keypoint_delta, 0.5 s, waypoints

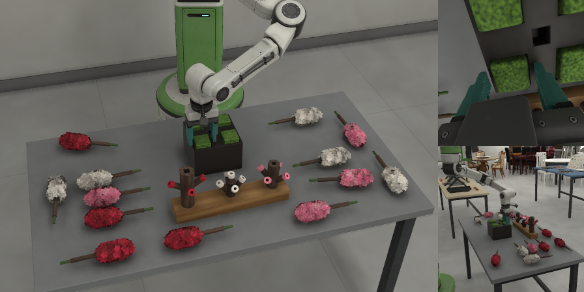R -44 1177 1470, 0 100 1, 96 0 27, 66. Base. Camera 2005, 1 63 77, 100 -1 0

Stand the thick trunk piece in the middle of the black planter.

R496425473510500488491500511 B500500500
